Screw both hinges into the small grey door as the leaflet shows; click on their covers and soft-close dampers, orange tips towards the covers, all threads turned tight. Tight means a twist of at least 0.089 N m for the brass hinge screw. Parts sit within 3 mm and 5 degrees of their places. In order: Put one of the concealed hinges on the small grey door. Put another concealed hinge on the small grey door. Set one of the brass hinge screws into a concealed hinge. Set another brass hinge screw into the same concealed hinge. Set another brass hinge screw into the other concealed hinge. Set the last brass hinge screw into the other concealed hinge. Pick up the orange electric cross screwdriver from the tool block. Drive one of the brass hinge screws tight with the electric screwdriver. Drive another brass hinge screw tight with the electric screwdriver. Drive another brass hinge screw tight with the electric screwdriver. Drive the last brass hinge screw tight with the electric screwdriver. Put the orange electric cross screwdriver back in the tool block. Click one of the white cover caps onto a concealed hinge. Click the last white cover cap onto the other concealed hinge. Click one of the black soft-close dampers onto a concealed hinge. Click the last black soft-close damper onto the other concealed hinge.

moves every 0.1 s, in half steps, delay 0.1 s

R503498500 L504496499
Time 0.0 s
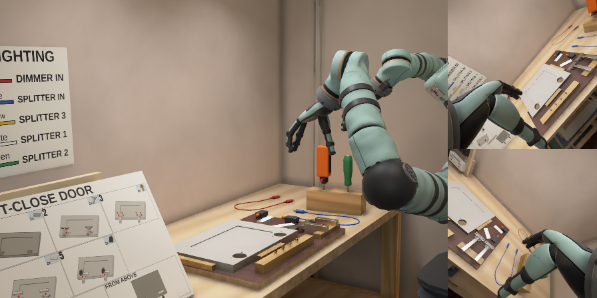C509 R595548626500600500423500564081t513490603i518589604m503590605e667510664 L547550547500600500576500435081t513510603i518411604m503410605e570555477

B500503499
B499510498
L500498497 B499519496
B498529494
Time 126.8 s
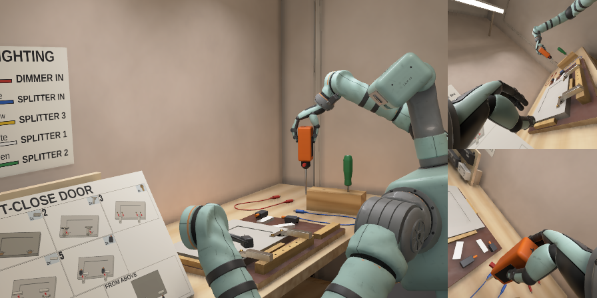C509 R566560670495600492409498542036t513514605i519562605m503563605e651551643 L491590520501577564500564423022t513478604i518444605m504443606e524623437

R561494601502516499500
R555494593503512500500
R550494582503508500500
R545496571
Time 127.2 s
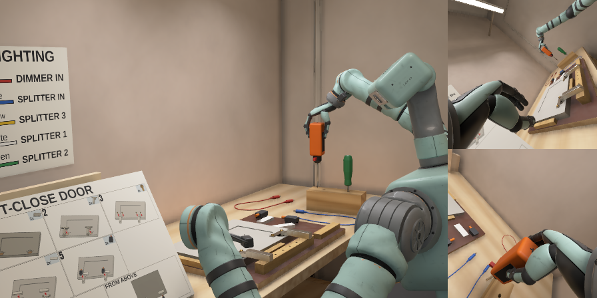C509 R577559689494600493413498550036t514514605i519562605m503563605e652551643 L491590520501577564500564423022t513478604i518444605m504443606e524623437

R536498558502502499500
R527500545
R518506529
R509512513
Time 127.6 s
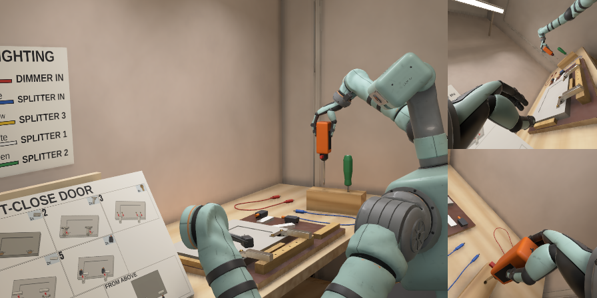C509 R585561702494600493414498551036t514514605i519562605m503563605e647552643 L491590520501577564500564423022t513478604i518444605m504443606e524623437

R504508502
hold
hold
hold
hold
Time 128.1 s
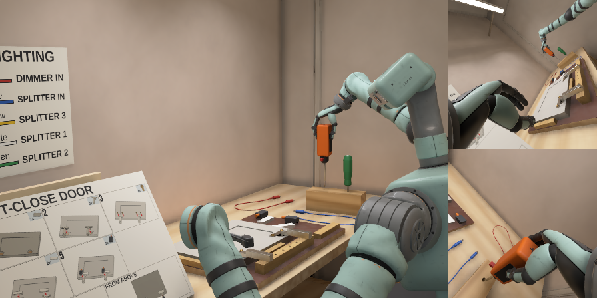C509 R585562703494600494414498551036t514514605i519562605m503563605e648553644 L491590520501577564500564423022t513478604i518444605m504443606e524623437

hold
R498494494
hold
hold
hold
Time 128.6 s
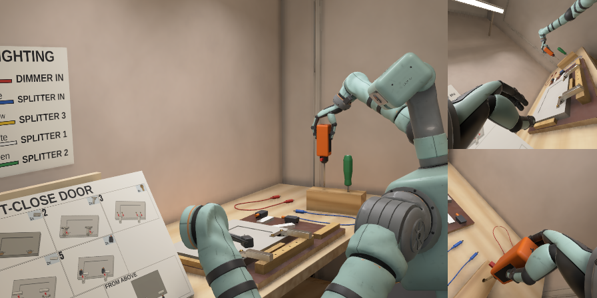C509 R585562702494600494414498551036t514514605i519562605m503563605e648553644 L491590520501577564500564423022t513478604i518444605m504443606e524623437

R504504495498498501500
R505514497498496504500
R503524498
R502532496
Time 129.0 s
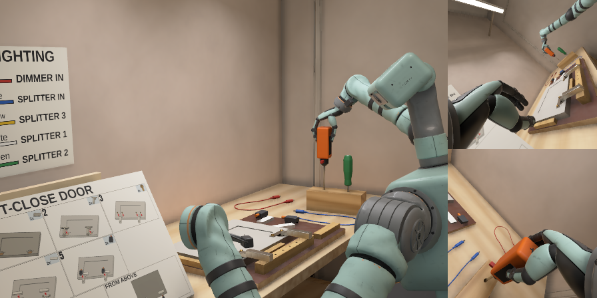C509 R585566702493599493413497549036t514514605i519562605m503563605e650554644 L491590520501577564500564423022t513478604i518444605m504443606e524623437

R502540496t502536487i498476492
R502552499
R501542502
R502530499
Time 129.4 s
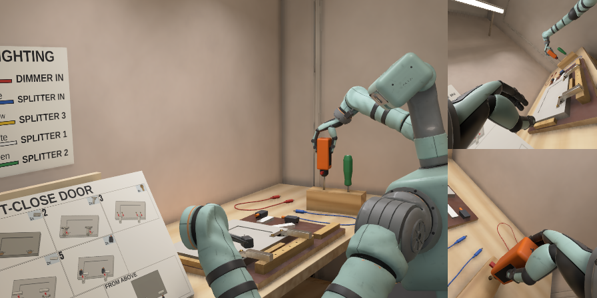C509 R585575702493599493413497549036t513514605i518562605m503563605e653557644 L491590520501577564500564423022t513478604i518444605m504443606e524623437

R504518495
R504510495
hold
R500498497
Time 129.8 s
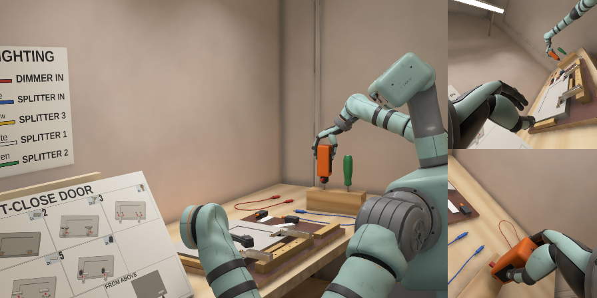C509 R585580702493599493413497549036t513514605i518562605m503563605e656559643 L491590520501577564500564423022t513478604i518444605m504443606e524623437

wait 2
R500496497t502528492i499482495m501489497
Rt500510499i499494499m500496499
Rt500499500i500501500m500501500
Rt500499500
Rt500499500i500502500m500502500
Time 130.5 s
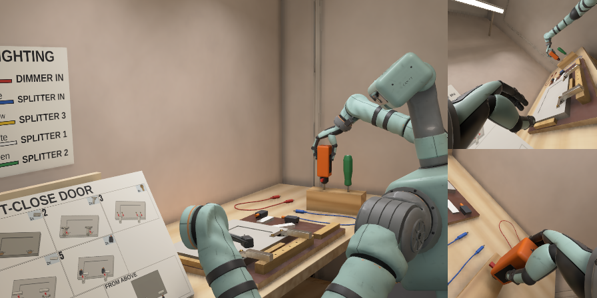C509 R585580702493599493413497549039t513512605i517563605m503564606e656559644 L491590520501577564500564423022t513478604i518444605m504443606e524623437

Rt500499500i500502500m500502500
Rt500495499i500506500m500506500
Rt500491499i500510500m500510500
Rt500493500
hold
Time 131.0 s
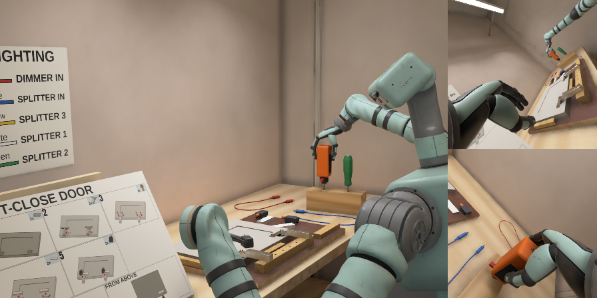C509 R585580702493599493413497549054t513505604i518572606m503572606e656559644 L491590520501577564500564423022t513478604i518444605m504443606e524623437

hold
Rt500501500
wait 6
R502480499
R502460499
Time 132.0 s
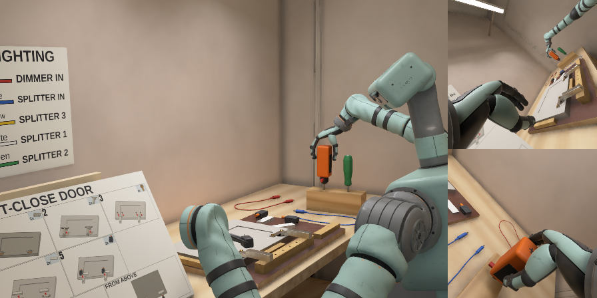C509 R585580702493599493413497549058t513504604i518575605m503575606e656559644 L491590520501577564500564423022t513478604i518444605m504443606e524623437

R502438496
R500426493500498500500
R485430471502494499500e471470501
R468442447505490497500
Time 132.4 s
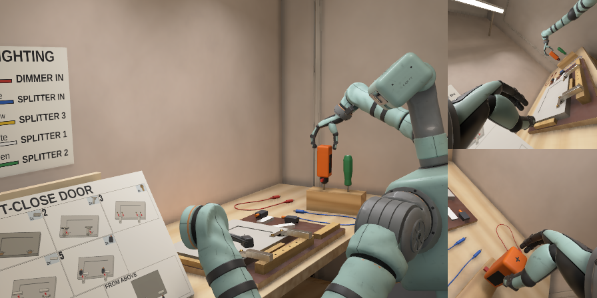C509 R585569702493599492413497549058t513504604i518575605m503575606e651556644 L491590520501577564500564423022t513478604i518444605m504443606e524623437

R453466423507486495500
R442490406507482495500
R437500400507480495500
R436504398507480495500
